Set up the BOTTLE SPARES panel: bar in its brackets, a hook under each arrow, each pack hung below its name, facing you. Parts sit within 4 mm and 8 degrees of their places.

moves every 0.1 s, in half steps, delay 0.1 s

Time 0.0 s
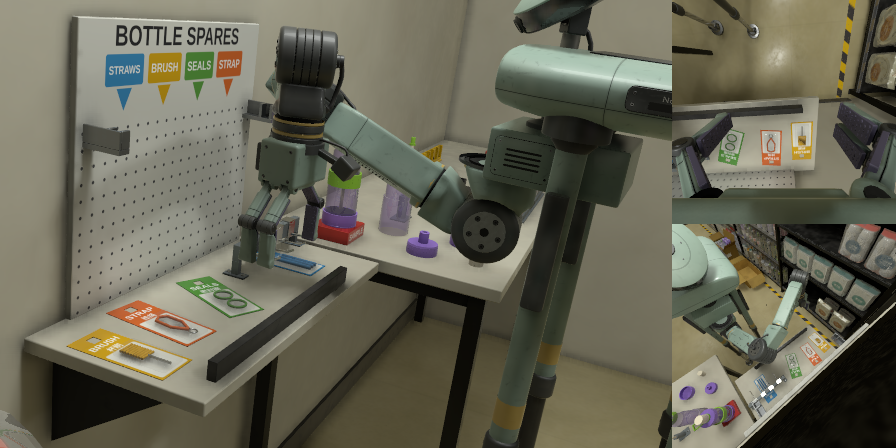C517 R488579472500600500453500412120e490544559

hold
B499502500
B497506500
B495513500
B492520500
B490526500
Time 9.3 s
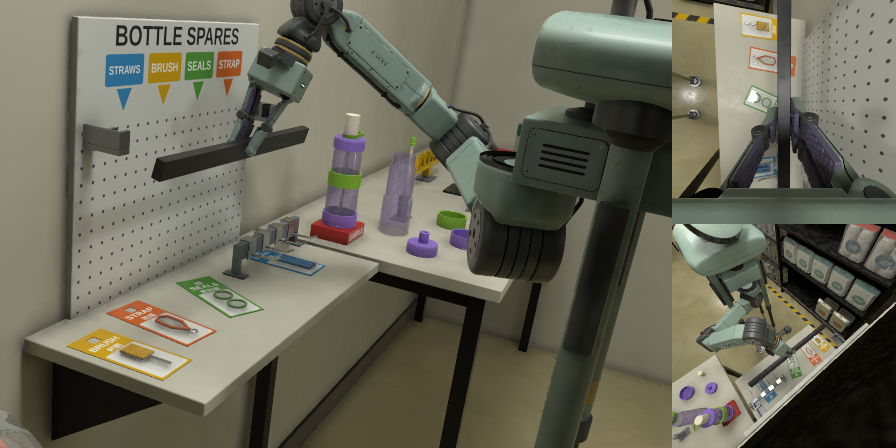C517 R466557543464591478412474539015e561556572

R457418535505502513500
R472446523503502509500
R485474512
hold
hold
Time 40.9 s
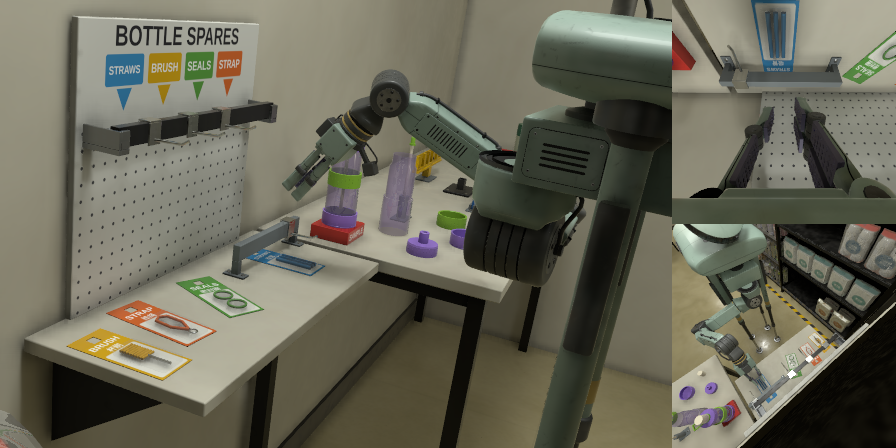C517 R492590590443579524460500408026e606585562

R534586592505500507500
R525566570505500507500
R518546549
R509522524
R502506510500502500500
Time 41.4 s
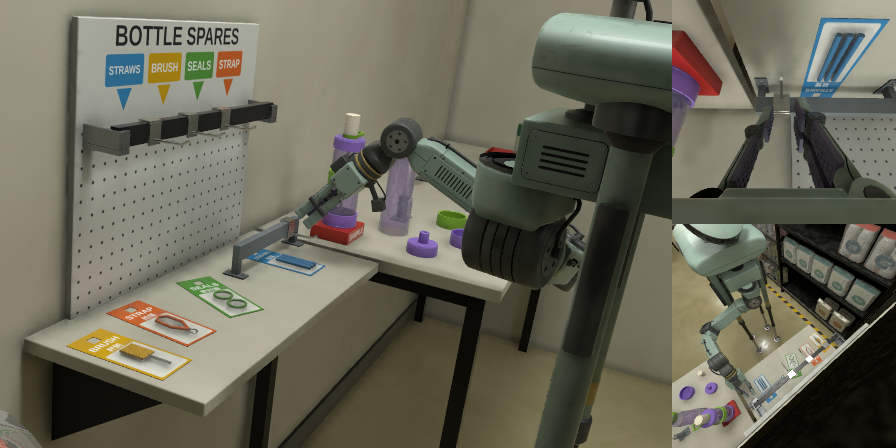C517 R498605606440575526461500408026e610598556

hold
hold
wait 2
R499500498
R499498498
hold
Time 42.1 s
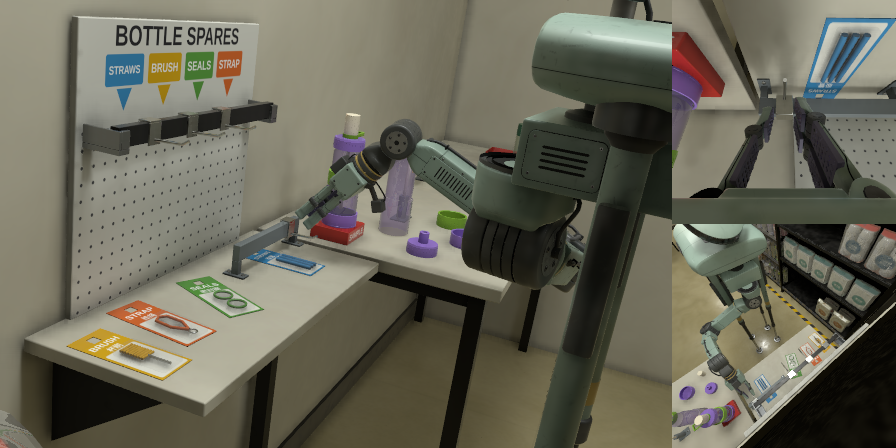C517 R498605606440575527460500408026e610597556

hold
hold
R496516501
R491532503
R489544504e497522492
R491544503e499518492
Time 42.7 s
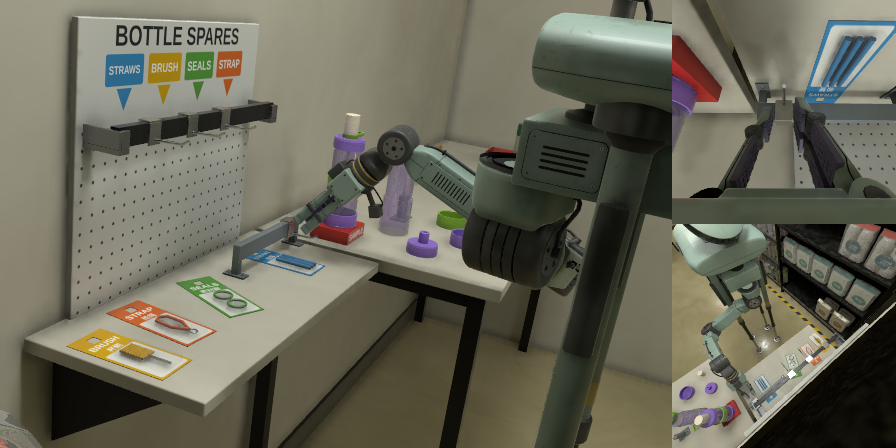C517 R497611606440575526460500408026e609600555

R495540504
R498532501500500500474
R500518500
hold
hold
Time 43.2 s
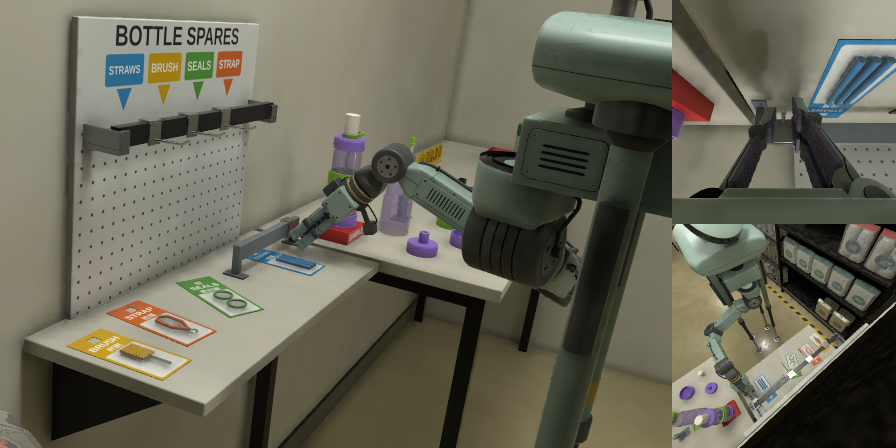C517 R496617607440575526460500408016e609604554

hold
hold
hold
hold
R500498500
R500480500
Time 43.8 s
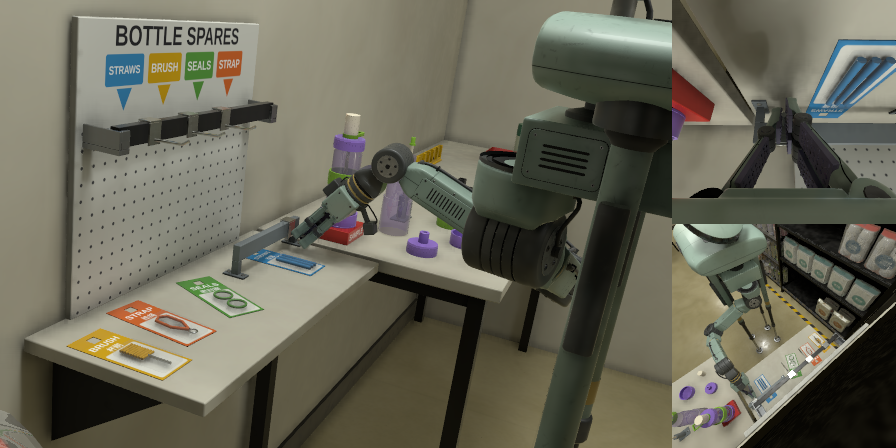C517 R496617606440575526460500408003e609604554

R500458500
R495422493e496454523
R490396484e492434531
R480382469e485426533
R473384455e476426532
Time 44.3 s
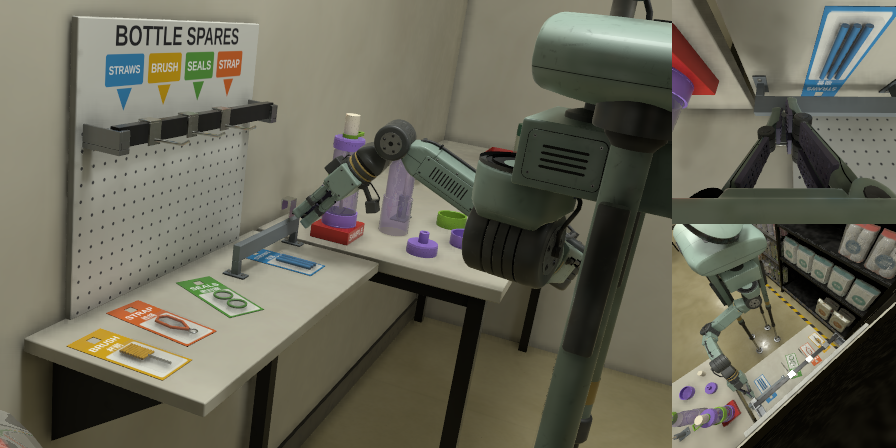C517 R495599604440575527460500409003e607591560

R467390446e469426531
R465388445500500500500e466422529
R465386445e463416526
R466390447
R466390447499500498500
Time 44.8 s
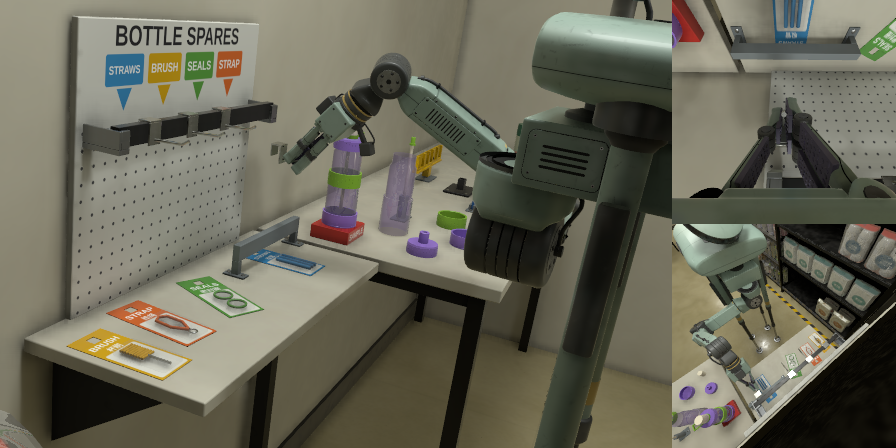C517 R486570591440576527459500409003e598570567

R469396450e457416511
R475420460e468434505
R484446474e479456501
R491476488
hold
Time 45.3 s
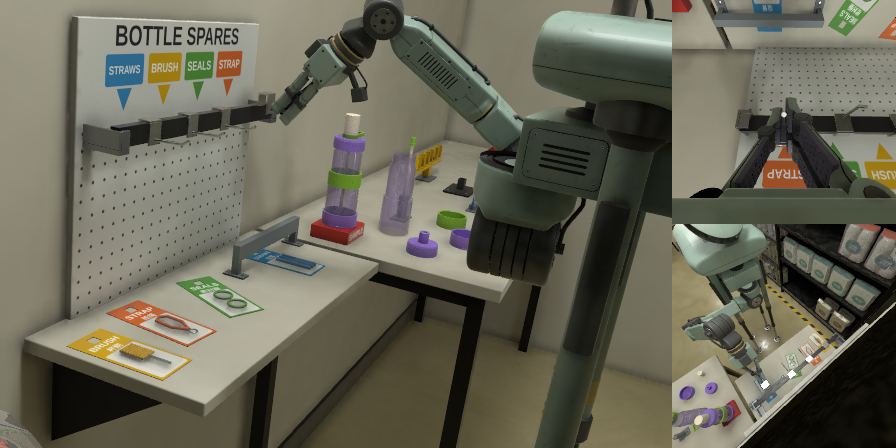C517 R480550581441576527459501409003e590556568

hold
hold
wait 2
R501502502
hold
hold
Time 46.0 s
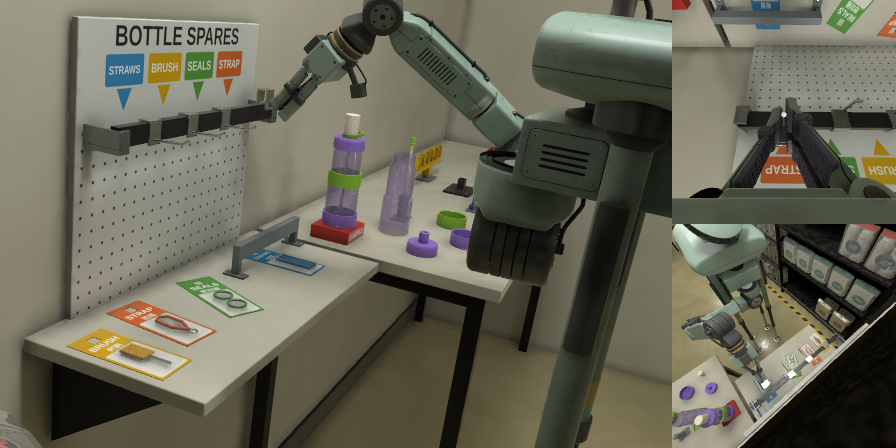C517 R480549580441576527460500409003e589555568

hold
R487500505
R474500511
R467502514
R469504514
R479508508
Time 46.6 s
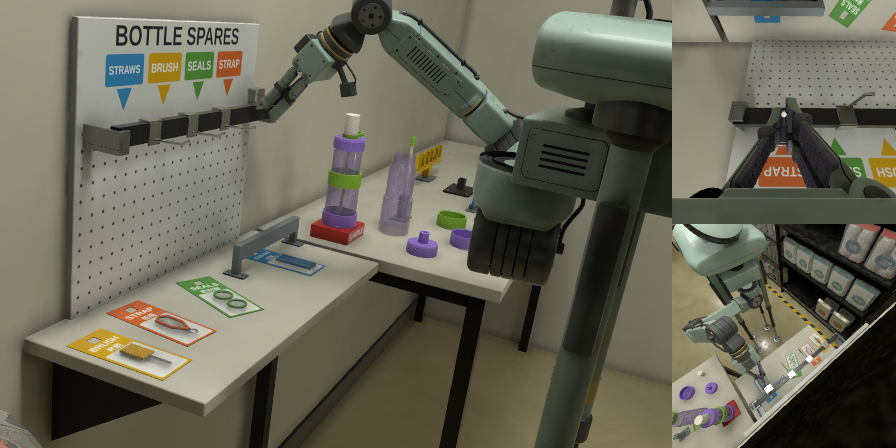C517 R475550583441576526460500408003e586555569

R491514503
R498522501
R501530502e513516500
R500530500501500502500e515516499
R500526500
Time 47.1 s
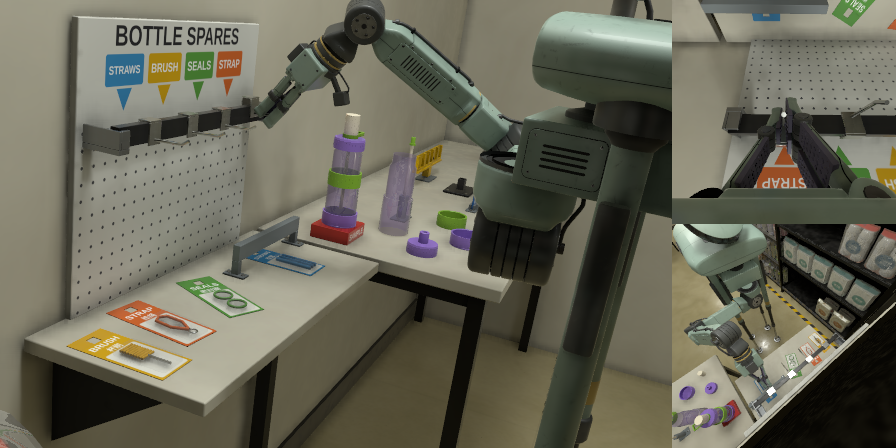C517 R473555583440576527460501409003e586558570

R500516500
hold
hold
R500502500500500500520
hold
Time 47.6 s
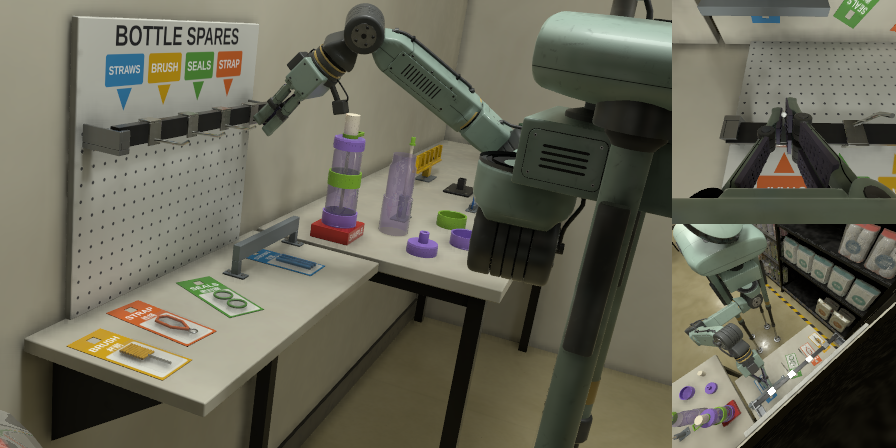C517 R473557583440575527460501408005e586559570

R500500500
hold
hold
hold
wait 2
B497499500
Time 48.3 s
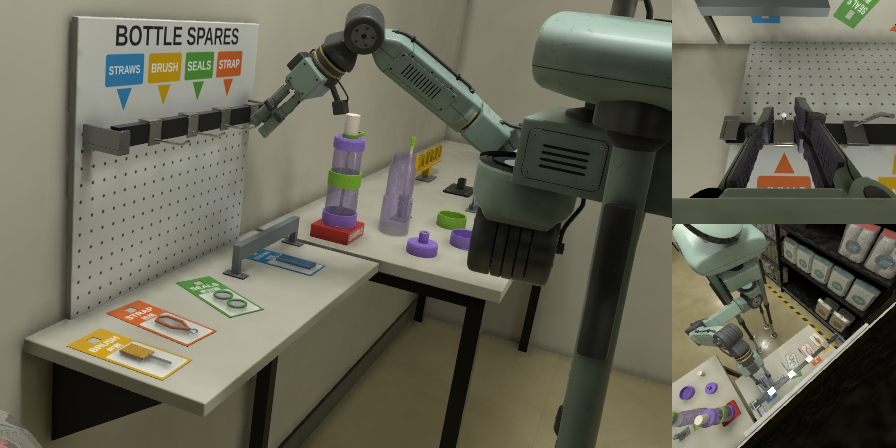C517 R473557583440575527460501409026e586559570

B486499500
B471498500
B457497500
B446496500
B440496500
